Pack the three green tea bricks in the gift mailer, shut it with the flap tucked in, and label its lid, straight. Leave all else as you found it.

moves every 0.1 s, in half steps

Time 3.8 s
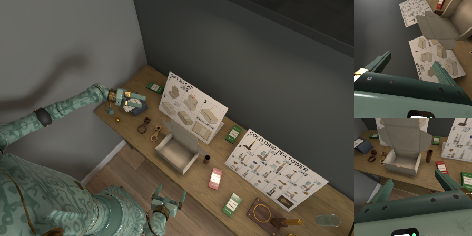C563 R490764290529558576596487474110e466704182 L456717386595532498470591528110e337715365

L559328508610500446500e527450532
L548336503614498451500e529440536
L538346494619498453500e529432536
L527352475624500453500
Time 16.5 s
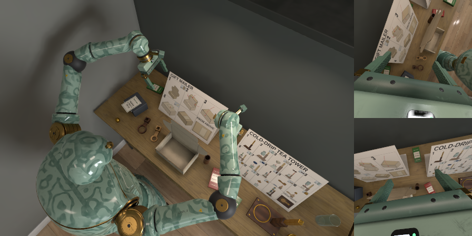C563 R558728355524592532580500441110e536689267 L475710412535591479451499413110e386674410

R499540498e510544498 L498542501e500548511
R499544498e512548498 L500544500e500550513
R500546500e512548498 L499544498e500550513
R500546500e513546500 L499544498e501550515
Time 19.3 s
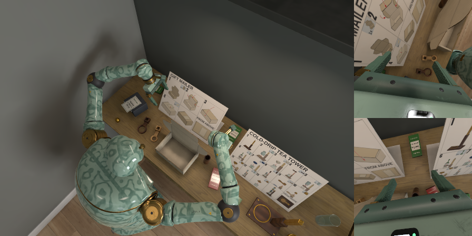C563 R556768352525591534580500440092e549736264 L472755417535591480451500413110e385728425

R523522521 L471536582501500502491
R541546547500500500500 L473536581
R550558560502500499496 L472534574500500500488
R554560563 L473530570500500500500
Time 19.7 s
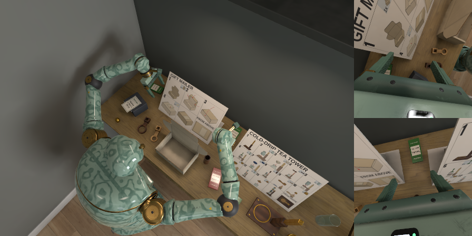C563 R564776361525591534580500440088e549740271 L466763434535591480450500413098e380733426

R556562562 L474530567501500502497
R556564564 L476530567
R554562563501502497497 L476530567502500499497
R546552555 L476534562502500499500
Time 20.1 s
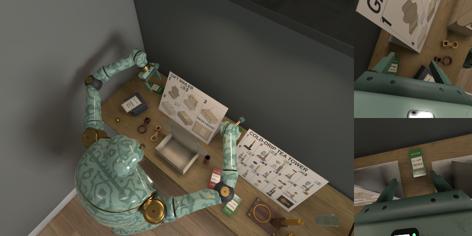C563 R576790375525591534580500440085e547747286 L460769449535592480450500413092e379736427

R538542543 L476540562
R521524522 L477552564
R507508506 L475564565501500502495
L475570565
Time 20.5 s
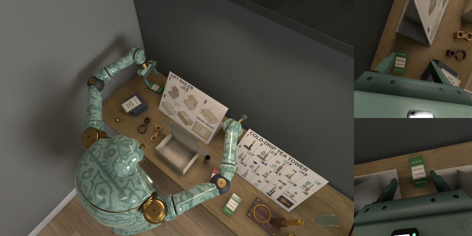C563 R581796381526590534580500439085e545751293 L455781463534592479450499414087e381740428

R500498500502500499500 L476572562
L481564552
L485550540
L491526522
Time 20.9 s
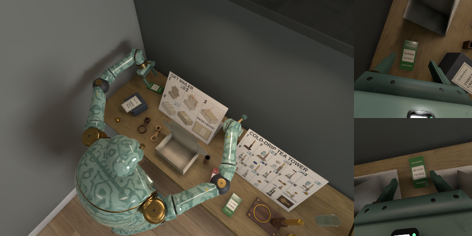C563 R581796381526590535580500439085e545751293 L450795475534592479450499413087e387746429

L498506507502500499497
L500498500502500499497
hold
hold
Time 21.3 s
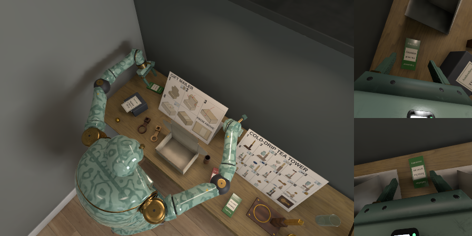C563 R581796381526590535580500439085e545751293 L450796475534592480450500414084e387746429

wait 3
R499496498
L499498498
hold
hold
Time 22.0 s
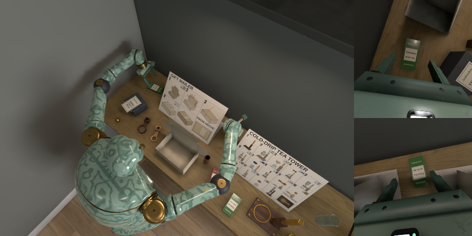C563 R581795381526590535580500439085e545751293 L450795475534592480450500414084e387746429

R504522505500500500505 L504524499500498500500
R510544509 L509552496
R515560511 L516574496500498500500
R516562509 L518582496500498500500
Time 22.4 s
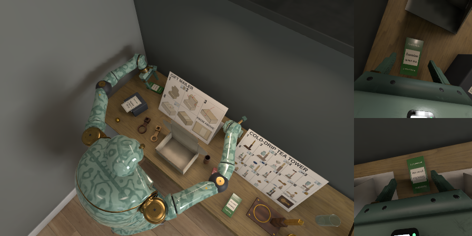C563 R584806383526590534580500440090e544755296 L453808475534592480451499413084e388751429

R514550503 L511572496500498500500
R511534500 L505552496
R506528498 L501526497
R501526497 L499508498
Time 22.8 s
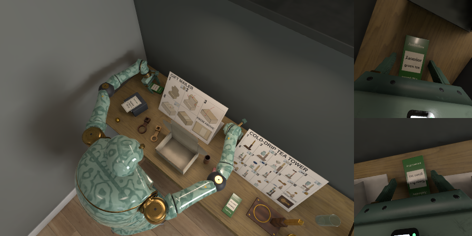C563 R586814383526590535580500440090e543760298 L454818474534592481452499413084e390757429

R499526498
R499522498
R499512498
R499504498
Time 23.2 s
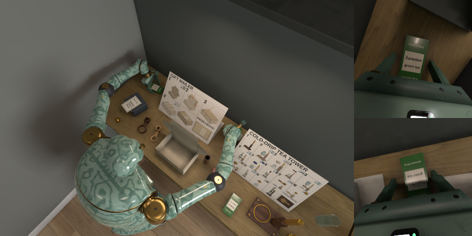C563 R586818383526590535580500440090e543763298 L454818474534592481452500413084e390757429

hold
hold
R500498500500500500460 L500498500500500500460
R500498500500500500460 L500498500500500500460
R499498498500500500460 L499498498500500500460
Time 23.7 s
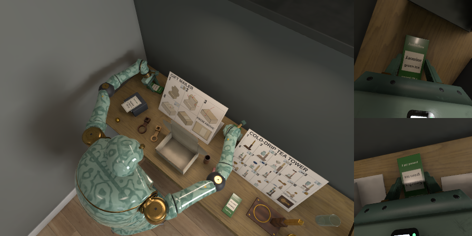C563 R586818383526590535580500440058e542763298 L454818474534592481452500413058e390757429

R497498499500500500490 L499498498500500500490
R496484500500500500490 L499484498500500500490
R489454500500500500490 L499456498500500500490
R476428488 L496426495
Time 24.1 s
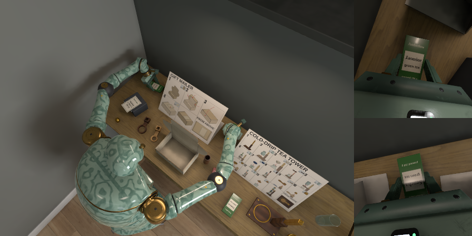C563 R584812383526590535580500439057e543760297 L454812474534592481452499412057e389755429

R459418466 L494406489
R449420449 L493400477
R444424438 L489400466e462450495
R441426435 L486404458500500500500e462452495
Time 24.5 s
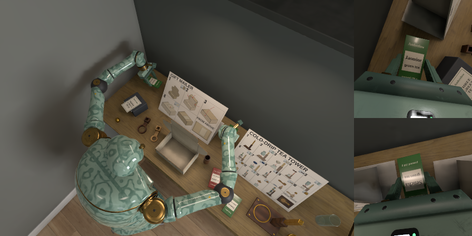C563 R574795372527590535579500439057e548751283 L453791469534592481452500412057e383745429

R440428433 L486404456
R439432433 L485404454
R436438432 L485404454
R437446436 L485404454
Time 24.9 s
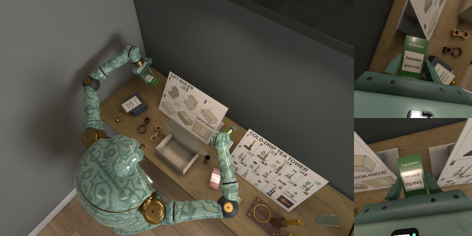C563 R560781358527590535579500439057e550744269 L450770459534592481452500412057e376737427

R445458444 L485404454
R460472462 L487412460
R480488482 L489426466
L493450477
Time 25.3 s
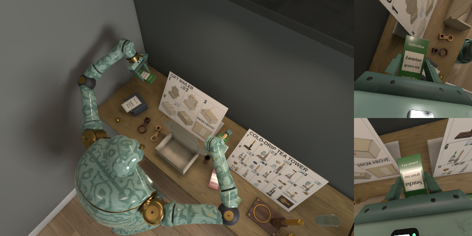C563 R554777351526590535580500439057e550741262 L447753451534592481452500412057e373730424

L498478488
R500498500499500498500 L499494496
hold
hold
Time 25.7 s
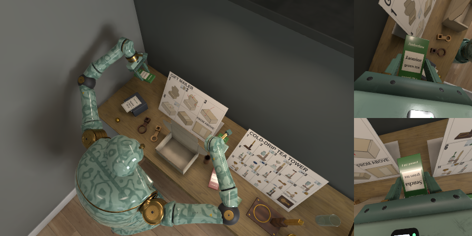C563 R554777351527590534579500439057e550741262 L447752451534592481452500412057e373729424

R497492499 L499492498
R497478497502500499500e495490498 L497478497502500499500e500484496
R497460497e490476497 L496462495e500470494
R497446497e487460499 L496448495e505456490
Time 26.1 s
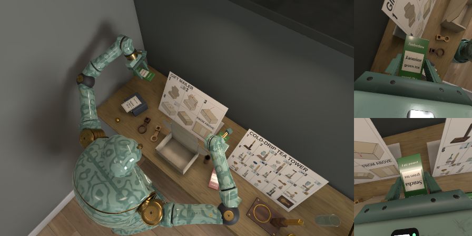C563 R553769351527590535580500439057e548735262 L447744450535592481452500412057e373722423

R497444497e487456500 L497444497e509452490
R499448498e487458500 L500448500e509454490
R500452500e489460498 L500454500e507454491
R500454500e487460500 L500456500e507454489
